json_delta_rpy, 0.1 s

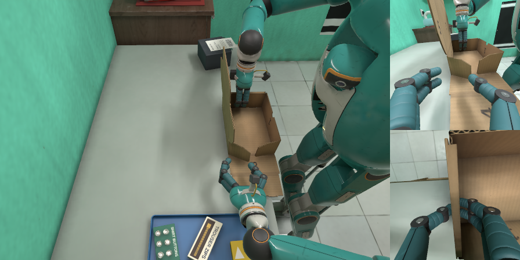R 345 -129 829, 2 0 -100, 0 100 0, 3, tips 0 -8 144, 12 12 146, -12 12 146. L 381 163 857, 4 -97 -22, -99 0 -14, 50, tips 0 34 145, 12 -33 146, -12 -33 147. Base. Camera 514 585 1500, -1 -65 -76, -100 2 0

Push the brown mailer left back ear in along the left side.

{"right": {"grip": 0.00}, "left": {"position": {"x": 5.3, "y": -9.2, "z": -4.6}, "rotation": {"roll": 0.2, "pitch": -0.1, "yaw": -0.3}}}
